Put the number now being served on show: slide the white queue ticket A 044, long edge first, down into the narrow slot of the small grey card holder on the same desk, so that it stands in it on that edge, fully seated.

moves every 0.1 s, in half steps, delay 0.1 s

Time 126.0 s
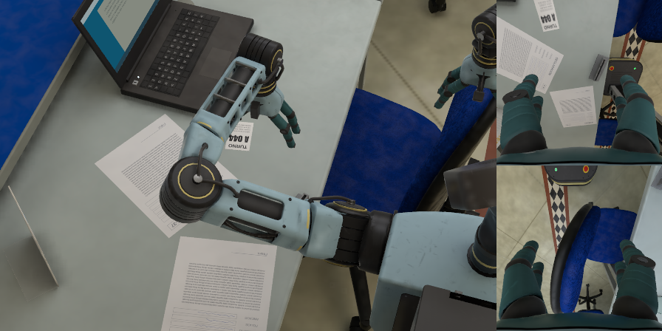C555 R602823512500600500405500531112t519434631i519566631m481566631r481434631e646768449 L496836509500600500595500469112t519566631i519434631m481434631r481566631e467786438

R501498496 L501498498
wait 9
L501500496500498500500
L500500500501490498500
L495504505501478496500e497512505
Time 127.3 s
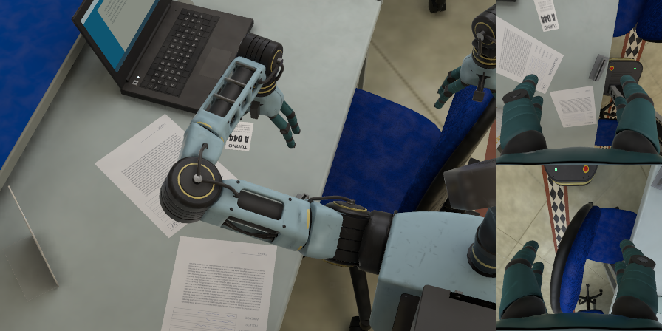C555 R602823512500600500405500531112t519434631i519566631m481566631r481434631e646768449 L496837509500600500595500470112t519566631i519434631m481434631r481566631e467786438

L490510514502460494500
L484516521502440494500e493528513
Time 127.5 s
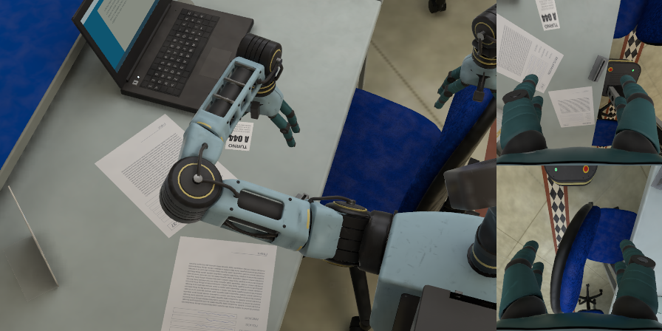C555 R602823512500600500405500531112t519434631i519566631m481566631r481434631e646768449 L496837510502600500597498477112t519566631i519434631m481434631r481566631e466787439

L478524527500422492500e492534516
R502500499 L475530533499406489500e492540521
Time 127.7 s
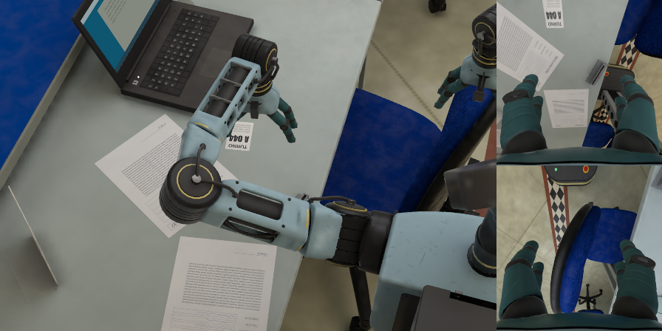C555 R602823512500600500405500531112t519434631i519566631m481566631r481434631e646768449 L494839512504600501600496495112t519566631i519434631m481434631r481566631e466789440

L473536538497392489500e493542525
L472544542493378488500e495546528
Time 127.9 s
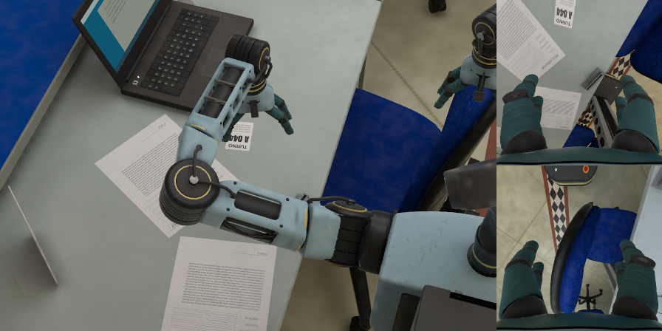C555 R602823512500600500405500531112t519434631i519566631m481566631r481434631e646768449 L492841515507600501597493522112t519566631i519434631m481434631r481566631e465793441

L471550546490368489500e497550534
L473556549486360490500e500550537
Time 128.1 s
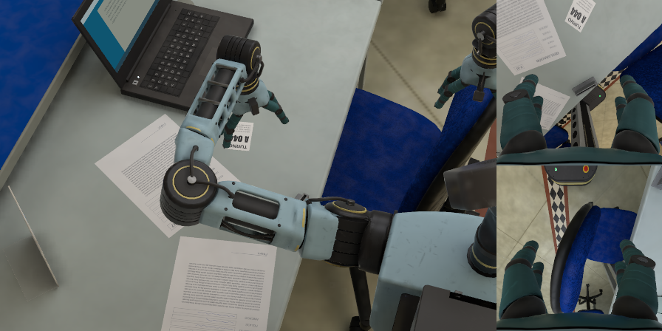C555 R602823512500600500405500531112t519434631i519566631m481566631r481434631e646768449 L490845519510599502583490555112t519566631i519434631m481434631r481566631e465797444

L475562549484356492500e503550542
L477564548481352493500e505548543
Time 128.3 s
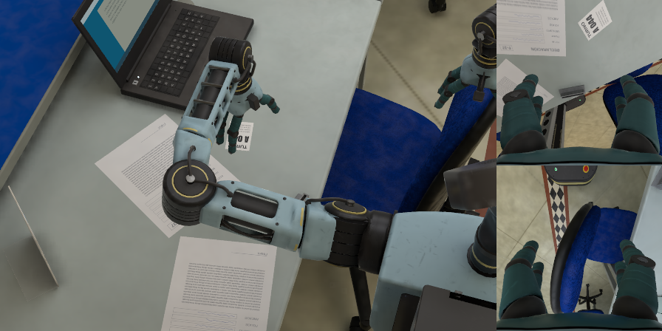C555 R602824512500600500405500531112t519434631i519566631m481566631r481434631e646768449 L487850523513599502554491584112t519566631i519434631m481434631r481566631e465801447

L481566547481354495500e510544548
L484564545480356499500e514540547
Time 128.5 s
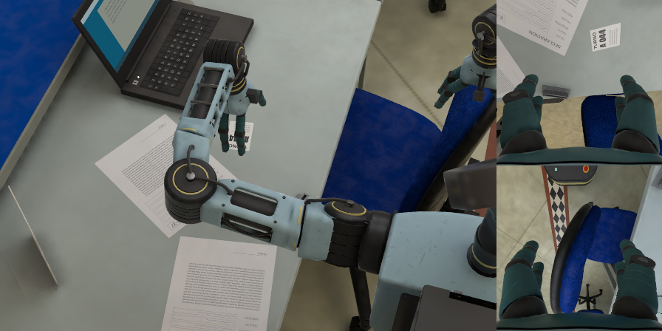C555 R602823512500600500405500531112t519434631i519566631m481566631r481434631e646768449 L485856527514599502514496599112t519566631i519434631m481434631r481566631e466804451

L486562544479360503500
L489558543480368505500
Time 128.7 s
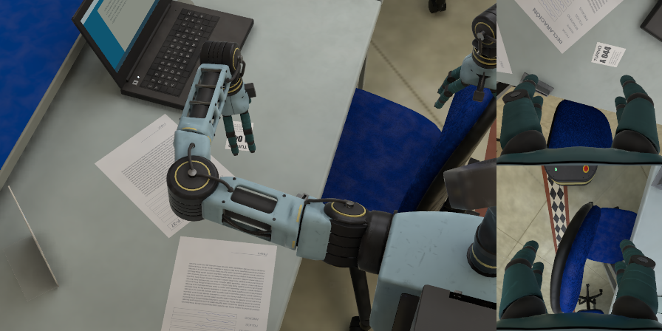C555 R602824512500600500405500531112t519434631i519566631m481566631r481434631e646768449 L484861531515599501473503596112t519566631i519434631m481434631r481566631e467808455

L490552539484376506500
Re495502503 L491544535487388509500e520520541
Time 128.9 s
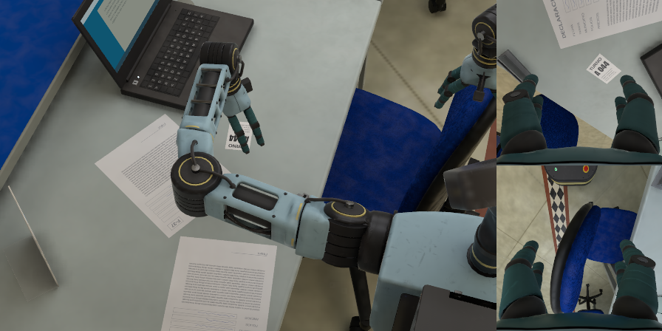C555 R602824512500600500405500531112t519434631i519566631m481566631r481434631e646768449 L483866535513599500440508579112t519566631i519434631m481434631r481566631e469811459

L492536529489400510500e519514536
L495526526491416510500e518508534
